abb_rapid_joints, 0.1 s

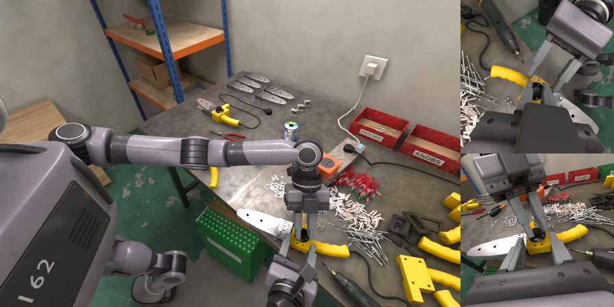R joints 63 15 -74 69 -80 22 -38, 591 81 796, 40 85 -33, 90 -43 -2, 50. L joints 72 8 -36 41 67 -96 -70, 606 108 810, -2 -50 -86, -100 4 1, 21. Torso joints 231. Camera 466 -133 1341, -7 71 -70, 100 1 -8
T_ROB_R: MoveAbsJ [63.1,14.9,-74.3,69.0,-80.0,21.7,-38.4], vmax, fine, tool0;
T_ROB_R: g_MoveTo 49.5;
T_ROB_L: MoveAbsJ [71.6,8.1,-36.0,40.6,67.4,-95.6,-70.5], vmax, fine, tool0;
T_ROB_L: g_MoveTo 20.7;
Set_torso [231.5];

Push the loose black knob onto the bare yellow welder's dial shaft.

T_ROB_R: MoveAbsJ [63.2,14.9,-74.4,69.2,-80.2,21.9,-38.8], vmax, fine, tool0;
T_ROB_R: g_MoveTo 39.4;
T_ROB_L: MoveAbsJ [72.1,8.0,-36.0,40.4,67.1,-96.1,-69.9], vmax, fine, tool0;
T_ROB_L: g_MoveTo 0.1;
